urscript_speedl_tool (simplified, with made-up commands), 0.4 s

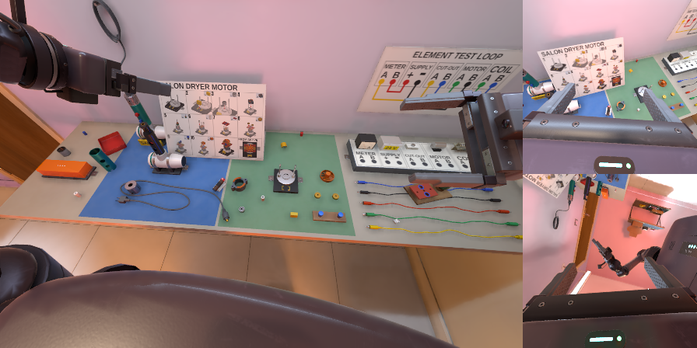R 228 204 213, -97 18 16, -9 34 -93, 110. L -228 188 351, 33 60 73, 90 2 -42, 110. Base. Camera 680, 0 81 59, 100 1 0

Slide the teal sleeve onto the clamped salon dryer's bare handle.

right: speedl(in_tool([-0.001, -0.009, 0.015, 0.00, 0.01, 0.00]), a=5)
right: rq_move(0)
left: speedl(in_tool([-0.004, -0.018, 0.007, -0.01, 0.00, -0.01]), a=5)
left: rq_move(0)
set_base([0.087, 0.200, 0.208])
